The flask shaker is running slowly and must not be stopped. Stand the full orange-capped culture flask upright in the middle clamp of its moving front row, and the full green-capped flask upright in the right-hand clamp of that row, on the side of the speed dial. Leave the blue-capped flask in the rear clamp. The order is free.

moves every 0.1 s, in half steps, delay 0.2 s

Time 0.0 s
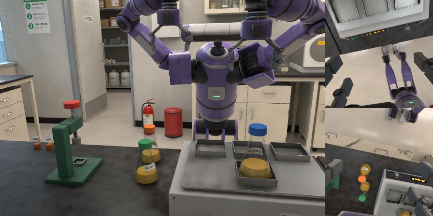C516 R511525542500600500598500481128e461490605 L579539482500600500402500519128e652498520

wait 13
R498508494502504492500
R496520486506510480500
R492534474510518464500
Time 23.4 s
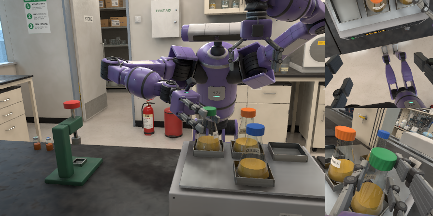C516 R537574457547518413413492452044e444545563 L579539482500600500402500519128e652498520

R490502502
R490502502
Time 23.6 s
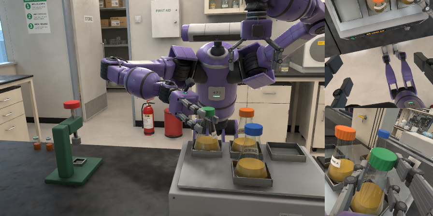C516 R536574457547518413413492452044e444545564 L579539482500600500402500519128e652498520

R494502502500500500500
hold
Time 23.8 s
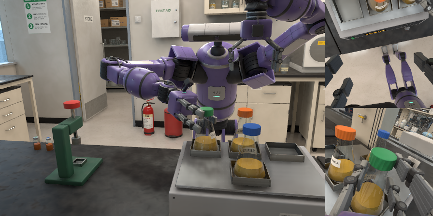C516 R535574458547517413413493452044e443546565 L579539482500600500402500519128e652498520

hold
hold
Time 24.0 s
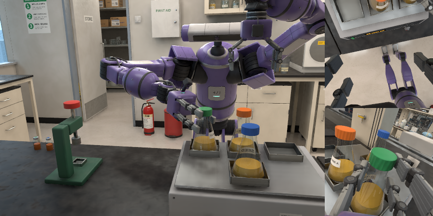C516 R534574458547517413413493452044e443546565 L579539482500600500402500519128e652498520

R504502500500500500540
R508500498500500500540
R510500498500500500540
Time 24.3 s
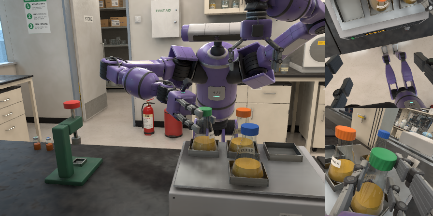C516 R534574458547517413413493452044e443546565 L579539482500600500402500519128e652498520

R510500498500500500540
R508498500500500500540
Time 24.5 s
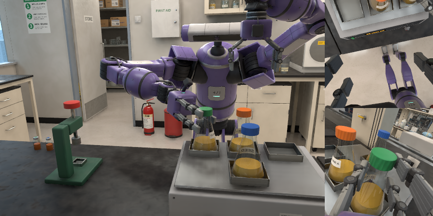C516 R535574458547517413413493452045e443546564 L579539482500600500402500519128e652498520

R506498504500500500540
R502500514500500500523
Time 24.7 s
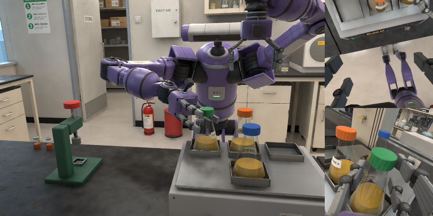C516 R536574457547517413413493452072e444546564 L579539482500600500402500519128e652498520

R496500524
R485498540502500502500
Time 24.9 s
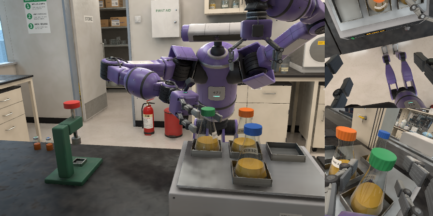C516 R537574458547517413413493452087e443546564 L579539482500600500402500519128e652498520

R475490556504500504500
R467478564512500506500
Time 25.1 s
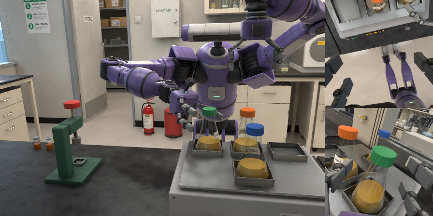C516 R536574461547518413413493452104e442544568 L579539482500600500402500519128e652498520

R461468563520500510500
R463466554524498512500
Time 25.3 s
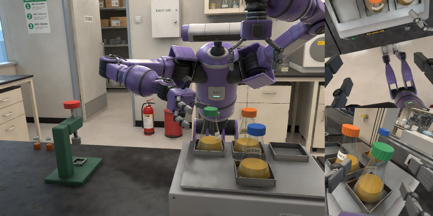C516 R533572468546521414413492452104e440539575 L579539482500600500402500519128e652498520

R469468544524498512500
R476472534520500510500
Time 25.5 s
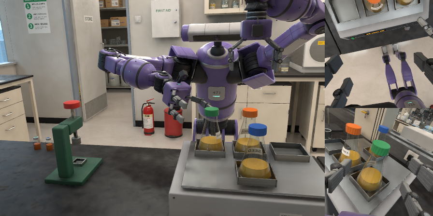C516 R528569475545529416413492451104e439530583 L579539482500600500402500519128e652498520

R482480526516500508500
R490490514
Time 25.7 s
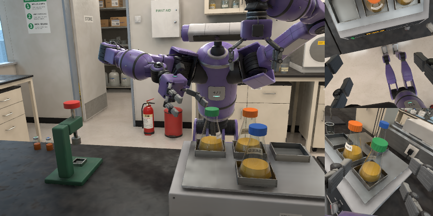C516 R525565479544538418414493450104e439526588 L579539482500600500402500519128e652498520

R498496504
hold
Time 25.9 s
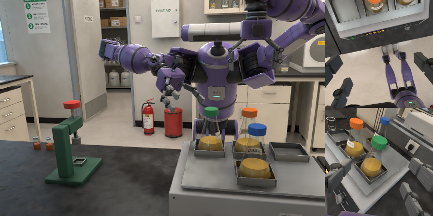C516 R523563482543543420414493450104e439525591 L579539482500600500402500519128e651498520

hold
hold
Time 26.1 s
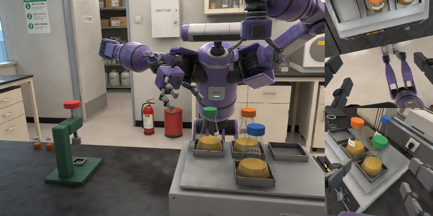C516 R523563482543543421414493450104e439525591 L579539482500600500402500519128e651498520

hold
R500500500502500500500
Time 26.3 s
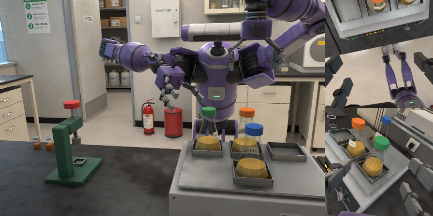C516 R523563482543543421414493450104e439525591 L579539482500600500402500519128e652498520

hold
hold
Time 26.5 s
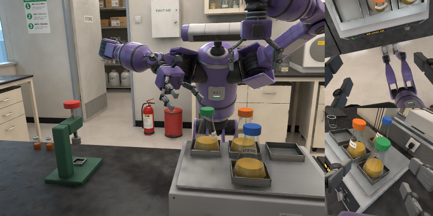C516 R523563482543543421414493450104e439525591 L579539482500600500402500519128e652498520

hold
hold
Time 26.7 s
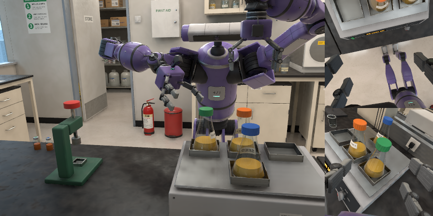C516 R523563482543544421414494450104e439524591 L579539482500600500402500519128e652498520

hold
hold
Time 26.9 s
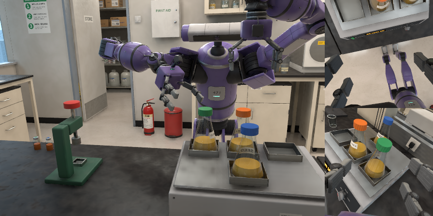C516 R523563482543544421414494450104e439524591 L579539482500600500402500519128e652498520

hold
hold
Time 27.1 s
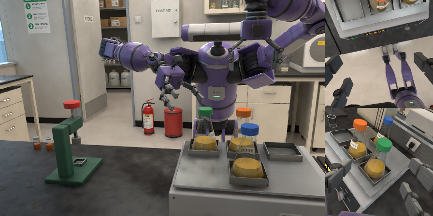C516 R523563482543544421414494450104e439524591 L579539482500600500402500519128e652498520

hold
hold
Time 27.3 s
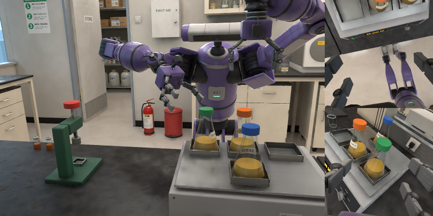C516 R523563482543544421414494450104e439524591 L579539482500600500402500519128e652498520

hold
hold
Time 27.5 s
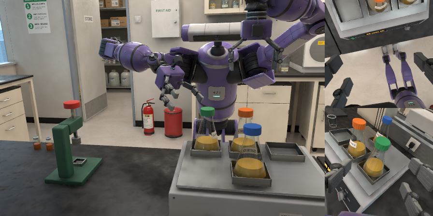C516 R523563482543544421414494450104e439524591 L579539482500600500402500519128e652498520

hold
hold
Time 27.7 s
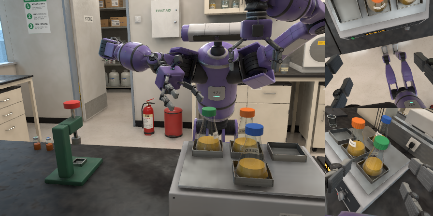C516 R523563482543544421414494450104e439524591 L579539482500600500402500519128e652498520

hold
hold
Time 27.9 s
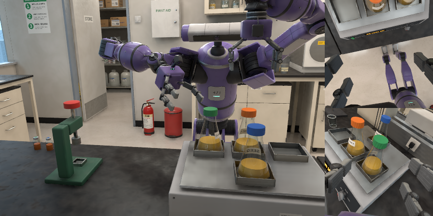C516 R523563482543544421414494450104e439524591 L579539482500600500402500519128e652498520

hold
hold
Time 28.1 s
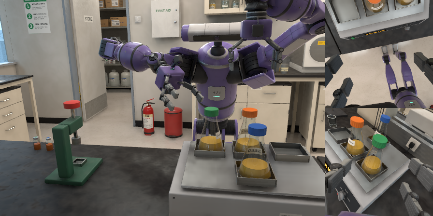C516 R523563482543544421414494450104e439524591 L579539482500600500402500519128e652498520

done
